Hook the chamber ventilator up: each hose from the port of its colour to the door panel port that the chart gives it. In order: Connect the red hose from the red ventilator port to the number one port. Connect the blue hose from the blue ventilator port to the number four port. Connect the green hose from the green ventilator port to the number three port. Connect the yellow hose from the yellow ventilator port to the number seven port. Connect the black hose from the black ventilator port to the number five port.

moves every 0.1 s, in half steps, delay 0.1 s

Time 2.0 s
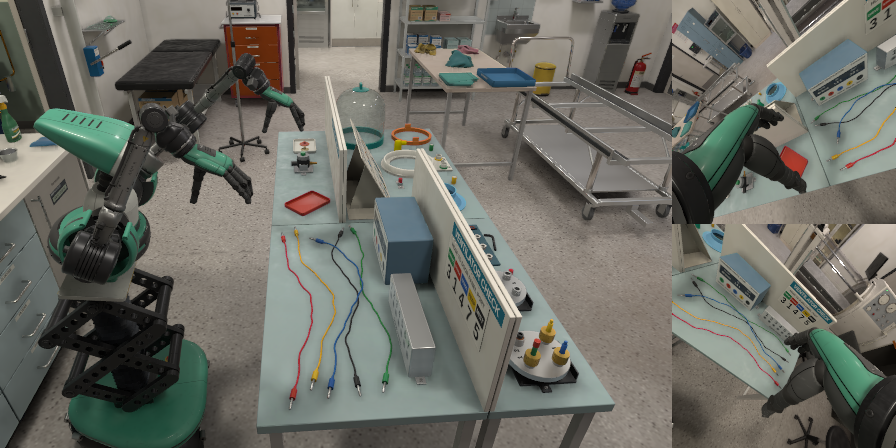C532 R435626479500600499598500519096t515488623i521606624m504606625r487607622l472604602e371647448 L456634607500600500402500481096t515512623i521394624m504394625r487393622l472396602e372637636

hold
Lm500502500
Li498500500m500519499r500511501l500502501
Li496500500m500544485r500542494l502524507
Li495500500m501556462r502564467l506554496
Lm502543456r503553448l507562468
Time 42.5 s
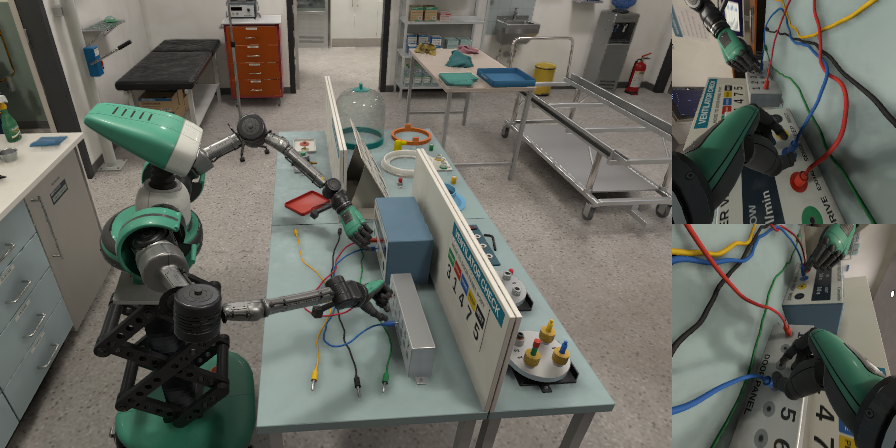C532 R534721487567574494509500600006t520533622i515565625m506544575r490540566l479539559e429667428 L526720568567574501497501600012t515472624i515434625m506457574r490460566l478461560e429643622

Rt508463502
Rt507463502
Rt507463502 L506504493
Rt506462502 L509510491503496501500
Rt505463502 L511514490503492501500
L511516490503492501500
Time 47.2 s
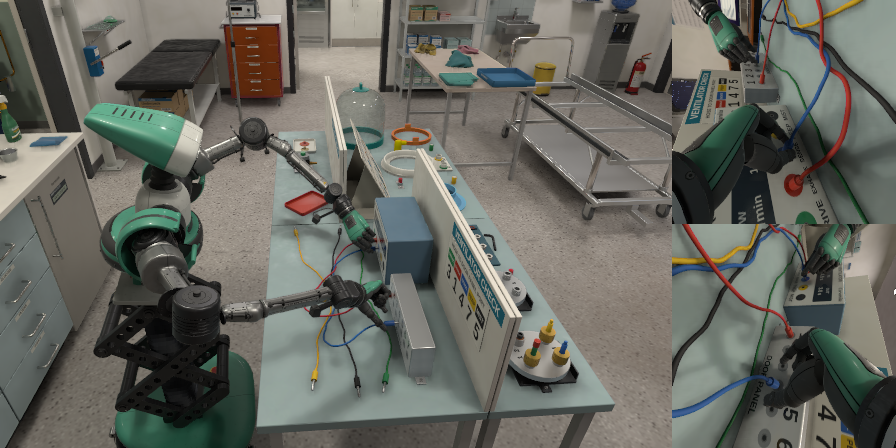C532 R533721487566575493510500600034t516506625i515565625m506544575r490540566l479539559e429667427 L528723567566575506491500600002t517467624i517445624m506455563r490457556l478458551e431645620

Rt500515499
Rt501510499
Rt501508499
R502502499t502508499
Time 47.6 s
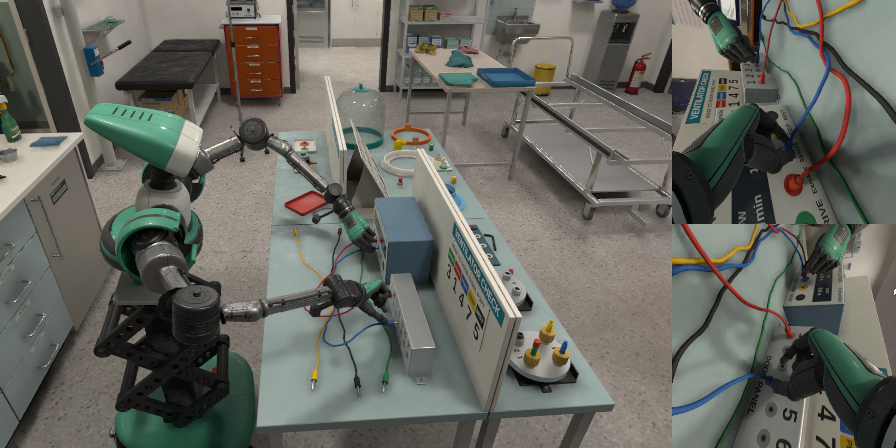C532 R533721487566575493510500600015t514525625i515565625m506544575r490540566l479539559e429667427 L528723567566575506491500600002t517467624i517445624m506455563r490457556l478458551e431645620

R502504495500496500500
R502506490500490500500t502507499
R504510485501486502500t502507499
R507512481501486502500
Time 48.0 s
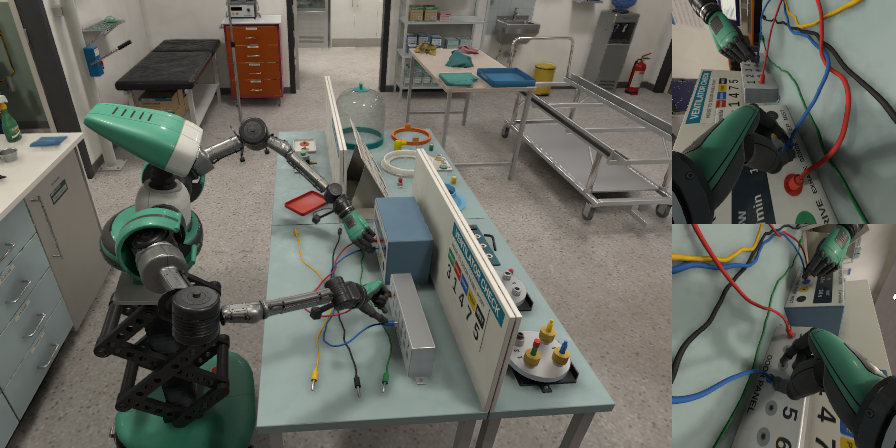C532 R533721486566575496505501600011t514529624i515565625m506544575r490540566l479539559e428667427 L528723567566575506491500600002t516467624i517445624m506455563r490457556l478458551e431645620

R507514481501484502500t503503499
R505514482502484499500
R506514484502486499500t503497500
R506514489t503495501
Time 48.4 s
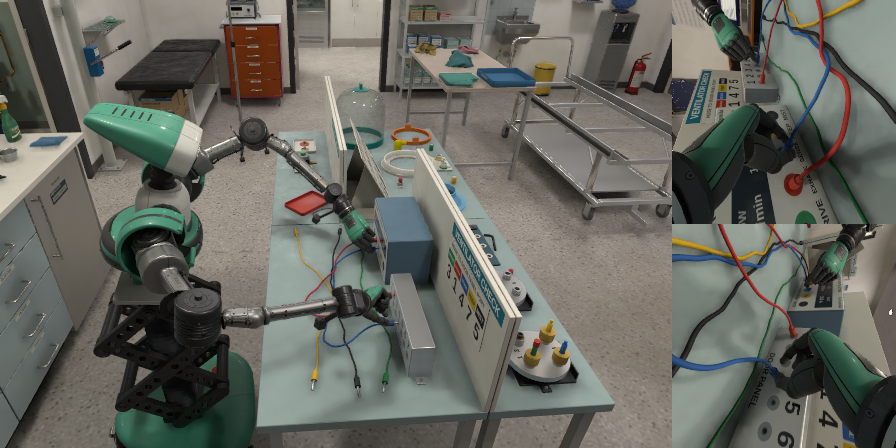C532 R534722482566575503495500600006t514534623i515565625m506544575r490540566l479539559e429669428 L528723567566575506491500600002t516467624i517444624m506455563r490457556l478458551e431645620

R505506496500496500500t503496501
Rt501497501
Rt499498501
hold
Rt498499500
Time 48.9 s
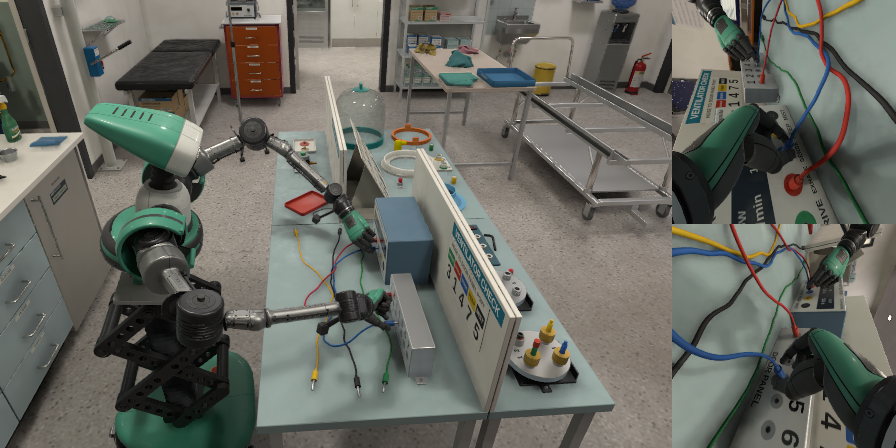C532 R534724482566575505492500600011t517528624i515565625m506544575r490540566l479539559e430670428 L528723567566575506491500600002t516467624i517444624m506455563r490457556l478458551e431645620

Rt499500500
R503502496
hold
R501502497
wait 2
Rt500501500i500499500
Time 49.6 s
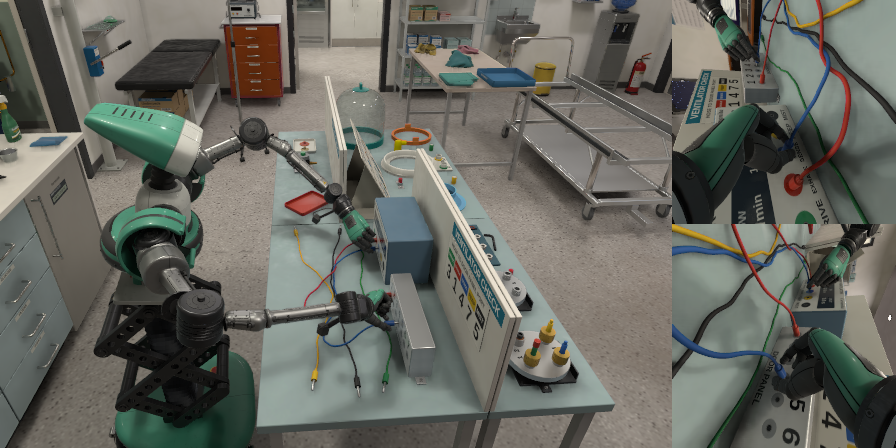C532 R534724481566575505492500600012t515528624i515565625m506544575r490540566l479539559e430670428 L528723567566575506491500600002t516467624i517445624m506455563r490457556l478458551e431645620

R504500498t499505500i500496500
hold
Ri500496500
R500502500t500504500i500495500
Rt500504500
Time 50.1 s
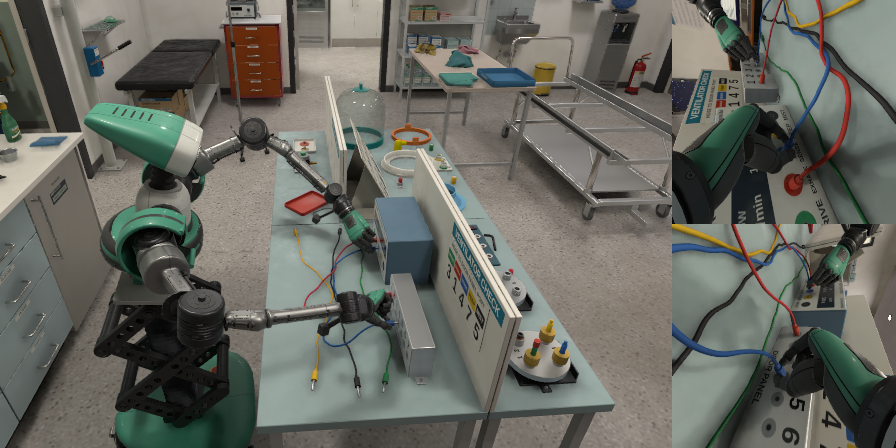C532 R535724481566575505492500600005t515532624i515562625m506544575r490540566l479539559e430670428 L528723567566575506491500600002t516467624i517444624m506455563r490457556l478458551e431645620

Rt501500500
Rt502514495i502487495m500500498r500500499l500500499
Rt504527488i505474487m500500497r500500497l500500497
Rt505538481i507465480
Rt505536481m500500497r500500497
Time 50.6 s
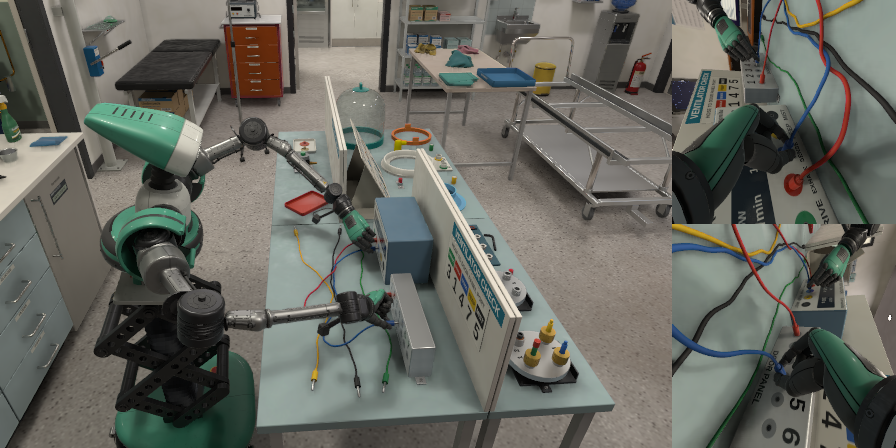C532 R535724481566575505492500600002t515534624i516558625m506544573r490540565l479539558e430670428 L528723567566575506491500600002t516467624i517445624m506455563r490457556l478458551e431645620

Rt505536481m500500497r500500497l501501498
Rm500500497l501501498
Ri507466480m500500497r500500497l501501498
R504500498t505535482m500500497r500500497l500500498 L505502497
R513500499 L512502501e507512497
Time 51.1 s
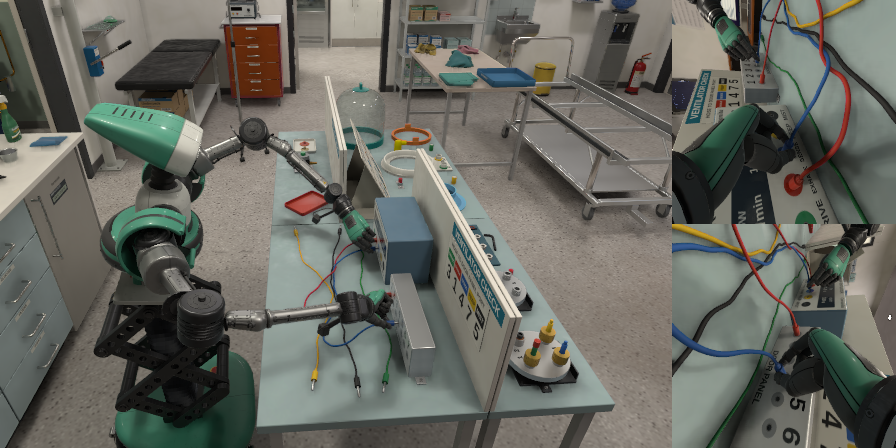C532 R535724481566575505492500600000t515536624i516558625m506544569r490540561l479540555e430670428 L528723567566575506491500600002t516467624i517445624m506455563r490457556l478458551e431645620

R519500498m500500497r500501497l500500498e517496512 L520502504e506518495
R525500497 L527504505e511520495
R528500498 L529504504e510516493
Rm500501497r499501499l500501499 L527504505t502462481i506533481e506512495
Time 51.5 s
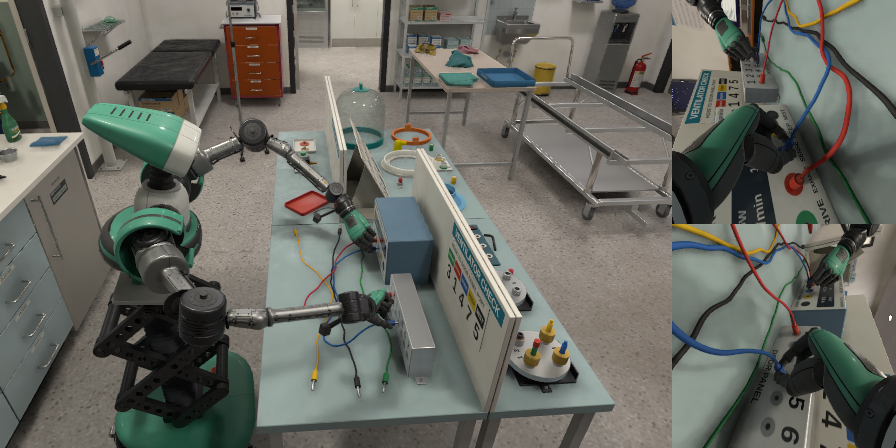C532 R536724481566575506491500600001t516536624i516558625m506544566r490541557l479540552e432670430 L529723567566575505492500600002t518467624i517444624m506455563r490457556l478458551e432647620

R522504496 Le505508496
L525504506502498499500
Rr500502499l500501499
hold
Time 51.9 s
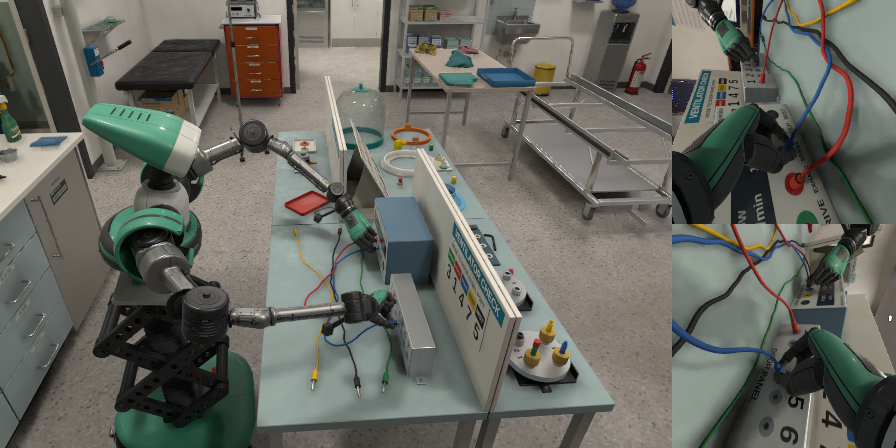C532 R537724481566575506491500600001t516536624i516558625m506545563r490542556l478541552e433670430 L529723567565576505492500600002t519467624i517445624m506455563r490457556l478458551e432647619

R519504498 L528504507
R528504498 L536502510
R533506500e512502512 L543502511e509524496
R535506499e521502517 L543504511
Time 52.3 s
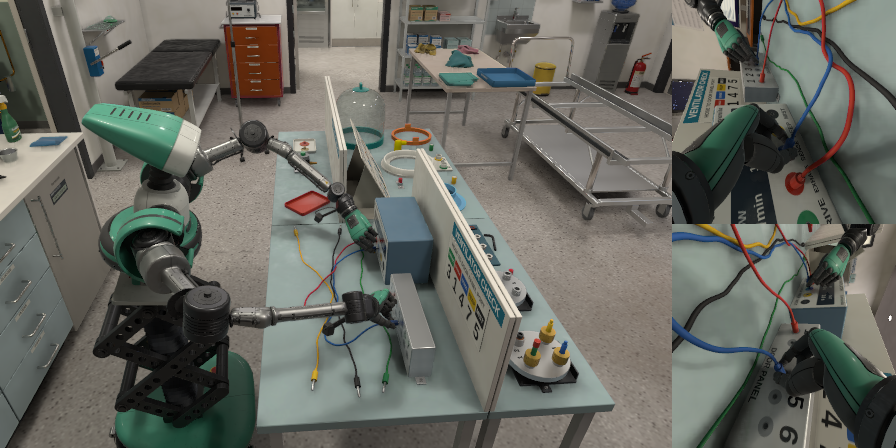C532 R538724481566575506491500600001t516536624i516558625m506545563r490543556l478542551e434670431 L531723568565576505492500600002t520467624i517444624m506455563r490457556l478458551e432647618

R536504496 L533502509
hold
hold
hold
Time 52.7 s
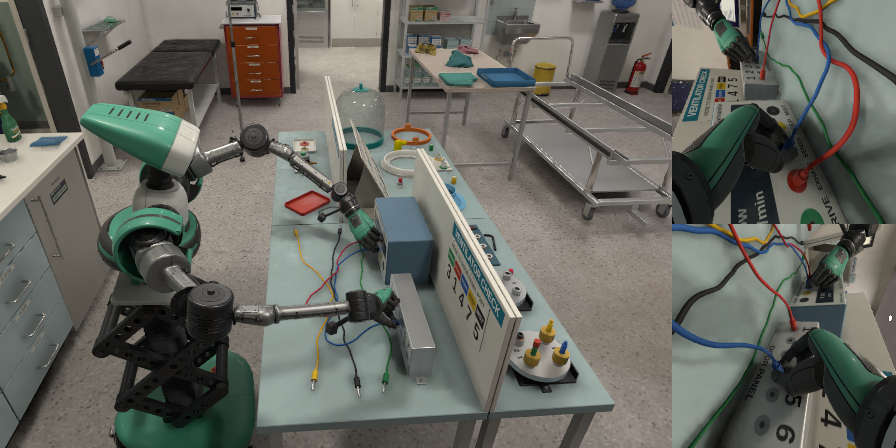C532 R539723481566575506491500600001t521536624i516558625m506545563r490543556l478542551e436670433 L533723568565575505493500600002t521466624i517444625m506455563r490457556l478458550e433650618

R508508498 L511502506
R491506500 L494500501e489488523
R489506501 L493500499
L496498500
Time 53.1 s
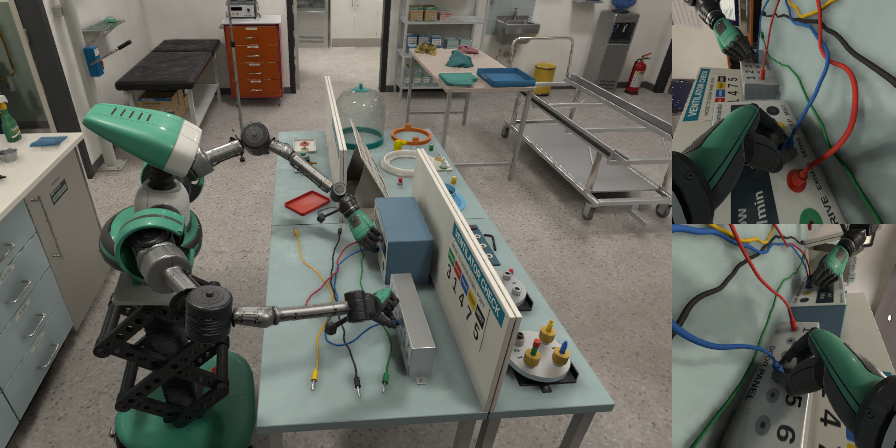C532 R539723482566575505492500600001t519536624i516558625m506545563r490543556l478542551e434670431 L532723568566575506492499600001t519466624i516444625m506455563r490457556l478458551e432649620

Rt502535482
Lt501470486i505528485m500500499
Rt501527488i505473487 Lt500480493i503519492
R496504502t500510497i501490497 L498498501t500493498i501507498
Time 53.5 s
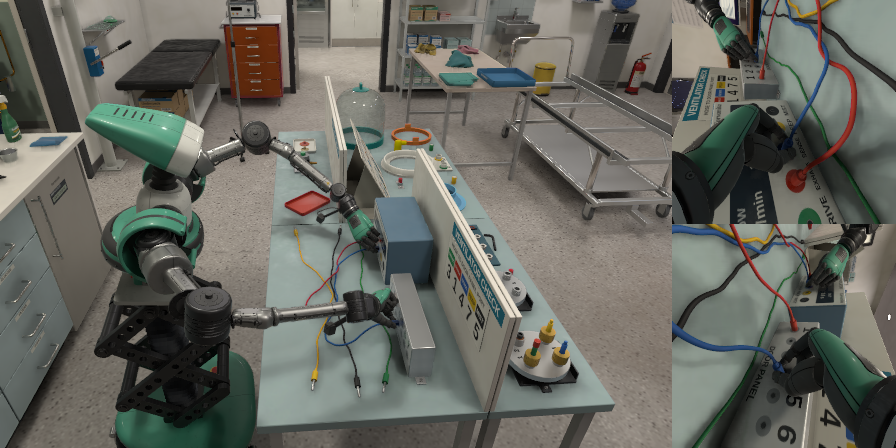C532 R539723482567574505492500600001t519536624i516558625m506545563r490543556l478542551e433670430 L532723568566575506491500600001t518466624i516444625m506455563r490457556l478458551e432649621

Rt500499500i500501500 L500498500t500501500i500499500m500500501
R498504501t500499500 Lm500500501
R496502502t500498499i500501499 L498498501t500501500i500499500
R489498501t501498500i500501500 L489496501t500501500i500498500
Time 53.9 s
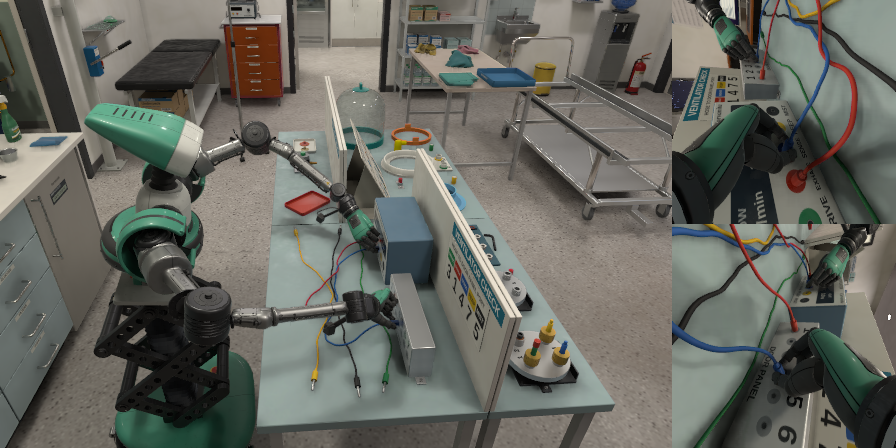C532 R538724482566575505492500600004t518533624i516560625m506545563r490543556l478542551e433670430 L532723568566575506492500600005t519468624i516442625m506455563r490457556l478458551e432649621

R481494498500502500500t500495500i499505500m500500502r500499501l500499501 L480492500t499504500i499495500m500501502r500501501l500501501
R480490496500512500500t499495500i500506500r500499502l501497503 L478490501495492498500t498505499i500493499m500499504r500501502
R482488495498522501500t498496500i500503500m500499507r500498506l501497504 L481488507488484499500t497504500i499495500m500500505r500502506l500501504
R481482491498536501500t498499500i500501500m500497506r500499504l501498505 L477480513480474500500t498501500m500500503r500501504l500501504
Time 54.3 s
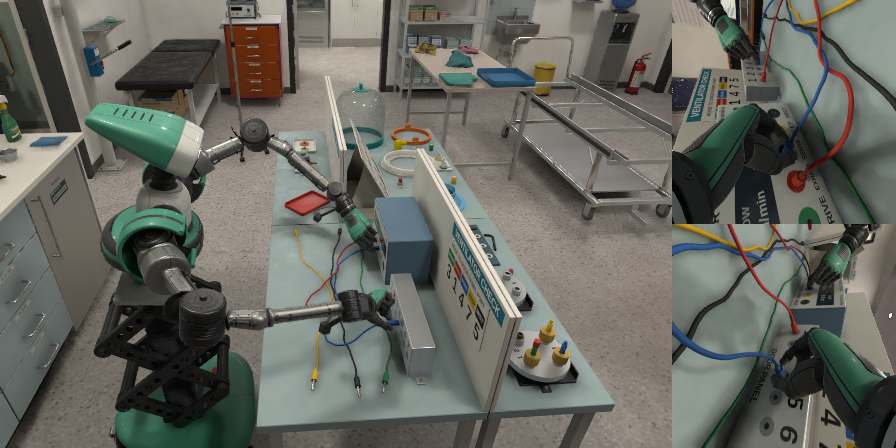C532 R536723481566575503495500600011t518529624i515564625m506545564r490542557l478541552e430670428 L529722568566575506490501599010t518472624i515437625m506455565r490458557l478459551e430646623

R476476487498546501500t498500500m500499507r500497504e462476476 L471472518477466502500t498499500m500503505r500501507l501501506
R474474483499550498500m500500505r500499505 L469472523478456501500t499499500m500502505
R476476478499552498500l500500502 L472476529481450502500m500500505r500501504l501501504
R484482470500552500500m500500502 L479482534486446502500m500499503r500500502l500500502
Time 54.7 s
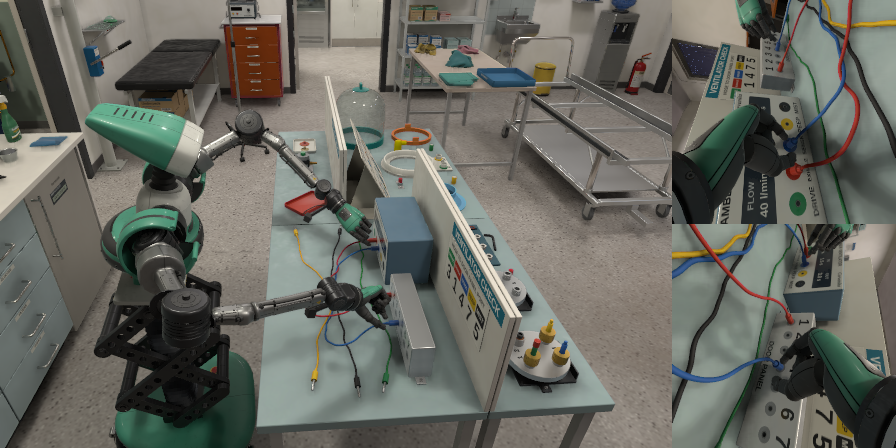C532 R531719478564575483524501597012t516528624i515566625m507543572r490540562l479539557e423666424 L524717572564576510466515593012t515472624i515434625m507457570r490459564l479461557e425642630

R494486463500552500500r500500502l500500502 L486488540491446504500e486462484
R501494460499552498500m500500501r500500501 L492496544498444505500m500500502e493468477
R505496460499552498500l500500502 L494500545505444506500e501478473
R507498459499552498500 L496502544510444506500e510490469
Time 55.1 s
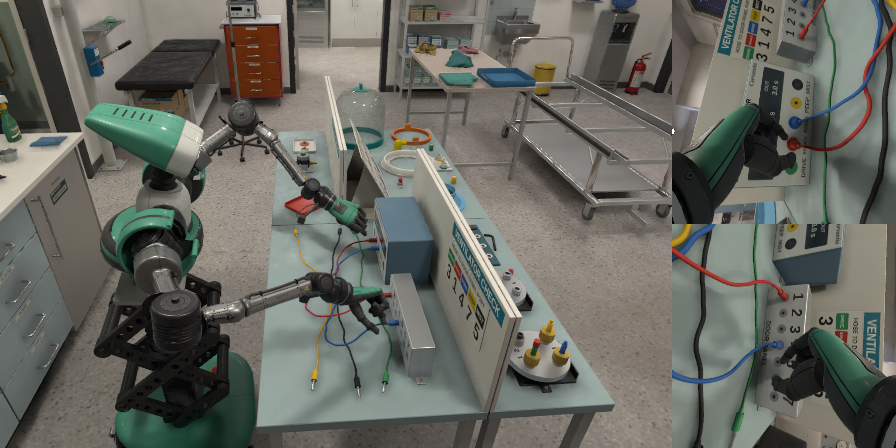C532 R528716471556575464554501584012t516528624i515566625m507543573r490540566l478539558e420666422 L520714579556579525437521575012t515473624i515434625m507457573r490459566l478461559e422634628

R507502459497552499500 L499504545514444507500e517506474
R510506460497552499500 L501506544517446508500e523520478
R511506462499552498500 L501508544516446510500e528532480
R511510462500552500500 L501510544515446508500e533548485
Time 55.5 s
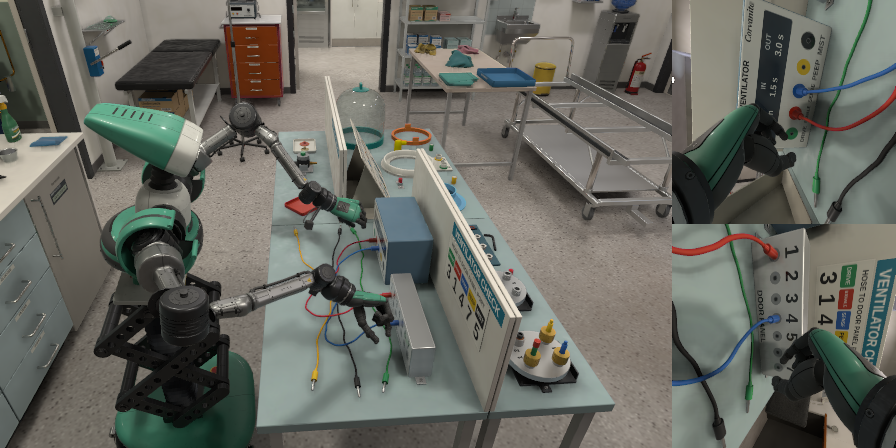C532 R529716461537573443583501555012t516528624i515566625m507543574r490540566l478539560e425664425 L518715591534578552409513541012t515473624i515434625m507457575r490459566l478461559e424635623

R510512460498550501500 L503512545515444508500e534558484
R509518463497550499500 L503518543511444508500e538570482
R509522467497550499500 L504522540508444507500e535576477
R509526472498548501500 L504526538506446508500e534584473
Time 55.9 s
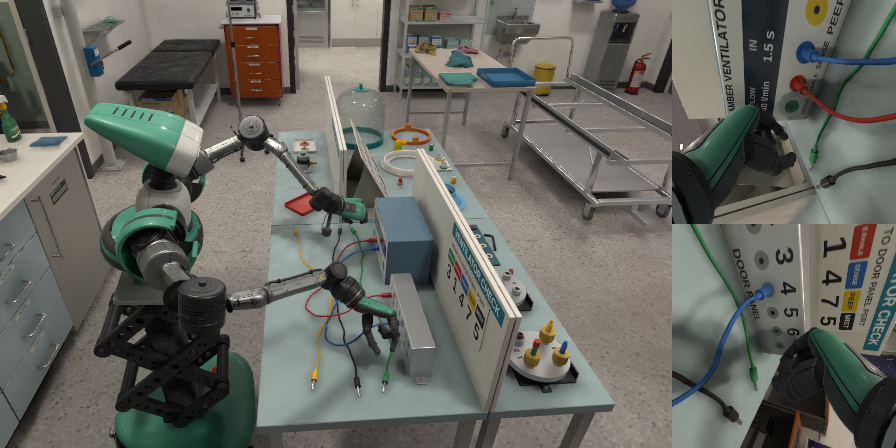C532 R531719452515573433598500522012t516528624i515566625m507543574r490540566l478539560e432663431 L517717601505574567400504503012t515473624i515434625m507457575r490459566l478461559e431646620

R509522478500544500500 L504522531505450506500e527576468
R504518485500532500500 L500520524502462504500e520562473
R500510491497522499500 L500512513503474501500
L501502506502486499500
